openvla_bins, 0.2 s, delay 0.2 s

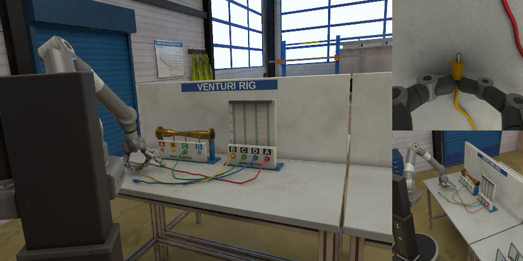R -279 189 1466, 14 91 39, 94 -25 24, 0, tips 0 -15 159, 30 113 166, 0 9 161, -30 113 166. Base. Camera 479, -6 -98 -20

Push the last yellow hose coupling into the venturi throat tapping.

128 128 128 128 127 130 20 128 119 129 128 133 124 128 141 130 128 133 124 128 128 128
